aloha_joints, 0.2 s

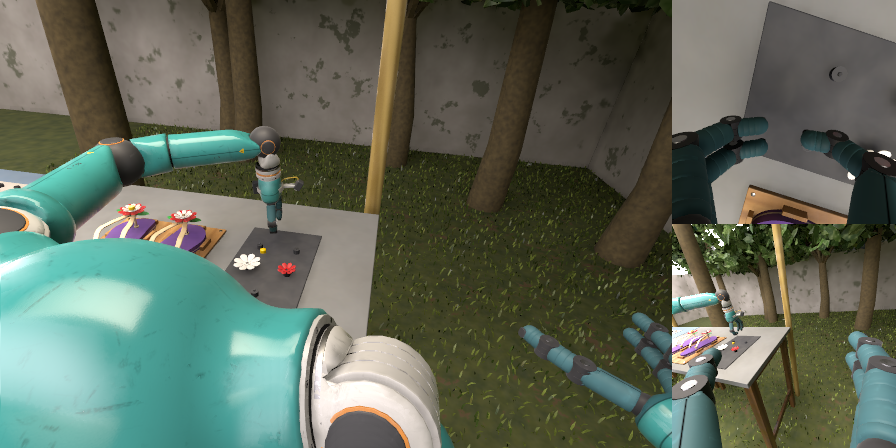R joints 1 30 98 128 129 -88 67, 232 -453 256, 87 48 -7, 48 -88 -8, 126, tips 0 -75 146, 12 74 147, -12 74 147. L joints 107 49 -69 77 -95 88 -106, 626 130 51, 11 -2 -99, -92 -39 -9, 29, tips 0 24 129, 12 -22 130, -12 -22 130. Torso joints 381. Base. Camera -135 -252 551, 83 23 -50, 30 -95 6
[1.870, 0.860, -1.199, 1.340, -1.661, 1.529, -1.851, 0.23, 0.000, 0.024, 0.129, 0.012, -0.022, 0.130, -0.012, -0.022, 0.130, 0.022, 0.519, 1.702, 2.240, 2.245, -1.542, 1.166, 1.00, 0.000, -0.075, 0.146, 0.012, 0.074, 0.147, -0.012, 0.074, 0.147, 0.381, 0.000, 0.000, 0.000]

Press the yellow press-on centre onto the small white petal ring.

[1.864, 0.884, -1.197, 1.395, -1.655, 1.524, -2.032, 0.20, 0.000, 0.021, 0.128, 0.012, -0.019, 0.129, -0.012, -0.019, 0.129, 0.022, 0.519, 1.702, 2.240, 2.245, -1.542, 1.166, 1.00, 0.000, -0.075, 0.146, 0.012, 0.074, 0.147, -0.012, 0.074, 0.147, 0.381, 0.000, 0.000, 0.000]
